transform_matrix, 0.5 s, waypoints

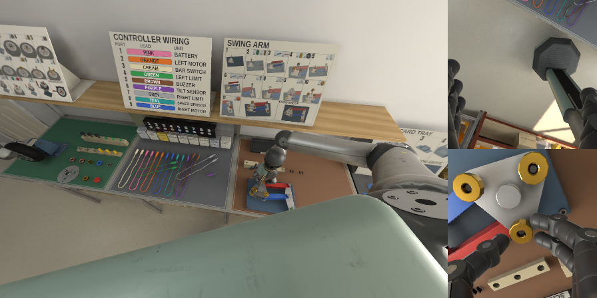R 377 -289 888, -1 0 -100, 72 69 -1, 27, tips 0 -24 144, 23 17 146, 0 21 146, -23 86 141. L 361 428 1402, 0 0 -100, 0 -100 0, 126, tips 0 76 145, 23 -74 147, 0 -74 147, -23 -74 147. Base. Head -13 56. Camera 123 -16 1638, 54 -13 -83, -22 -97 0
right matrix: -0.694 0.720 -0.008 0.377 0.720 0.694 -0.003 -0.289 0.004 -0.008 -1.000 0.888; gripper: 0.027; thumb: 0.000 -0.024 0.144; index: 0.023 0.017 0.146; middle: 0.000 0.021 0.146; ring: -0.023 0.086 0.141
left matrix: 1.000 0.001 -0.002 0.361 0.001 -1.000 -0.001 0.428 -0.002 0.001 -1.000 1.402; gripper: 0.126; thumb: 0.000 0.076 0.145; index: 0.023 -0.074 0.147; middle: 0.000 -0.074 0.147; ring: -0.023 -0.074 0.147
base: 0.000 0.000 0.000
head: -0.227 0.976

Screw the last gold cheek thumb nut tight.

right matrix: -0.968 -0.252 -0.007 0.379 -0.252 0.968 -0.004 -0.282 0.008 -0.002 -1.000 0.887; thumb: 0.000 -0.024 0.145; index: 0.023 0.022 0.147; middle: 0.000 0.022 0.146; ring: -0.023 0.103 0.129
left matrix: 1.000 0.001 -0.002 0.361 0.001 -1.000 -0.002 0.428 -0.002 0.002 -1.000 1.402
head: -0.225 0.976
